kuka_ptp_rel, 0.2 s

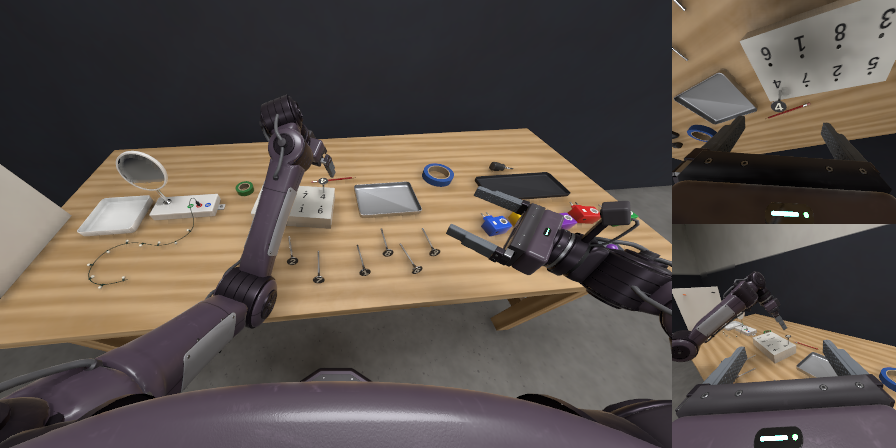R joints -29 33 51 138 -59 24 -125, 407 -246 265, 67 74 -7, 74 -67 5, 110. L joints 43 -10 -14 83 32 -101 -37, 663 64 173, 42 -20 -88, 43 91 0, 110. Torso joints 663. Camera 131 -2 569, 63 0 -78, 0 -100 0

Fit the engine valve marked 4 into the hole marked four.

R: PTP_REL {A1 0.01, A2 0.04, A3 -0.13, A4 -0.17, A5 0.03, A6 0.00, A7 -0.13}
L: PTP_REL {A1 -0.10, A2 1.93, A3 -1.53, A4 4.58, A5 8.90, A6 -2.31, A7 -6.81}
